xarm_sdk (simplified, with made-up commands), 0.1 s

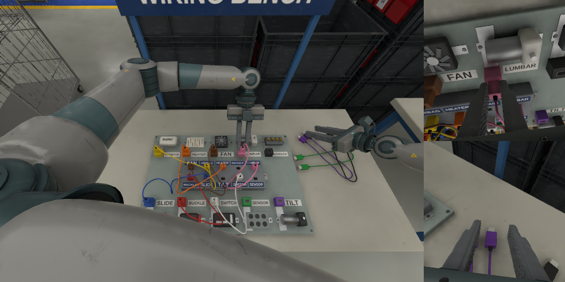R 676 -258 39, 52 60 -61, 75 -66 0, 45. L 496 18 51, -50 -17 -85, 33 -95 0, 19. Base. Head 19 57. Camera 121 21 644, 51 17 -84, 32 -95 0
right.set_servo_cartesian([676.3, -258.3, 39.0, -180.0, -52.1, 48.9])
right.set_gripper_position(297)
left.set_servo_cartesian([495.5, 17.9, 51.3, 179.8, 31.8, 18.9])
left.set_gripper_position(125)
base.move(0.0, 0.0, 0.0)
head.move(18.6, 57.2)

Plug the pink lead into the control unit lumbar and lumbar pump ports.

right.set_servo_cartesian([676.7, -258.2, 38.7, -179.9, -52.1, 48.9])
left.set_servo_cartesian([494.6, 18.5, 46.7, 179.9, 31.5, 18.9])
left.set_gripper_position(0)
base.move(-0.1, -0.1, 0.0)
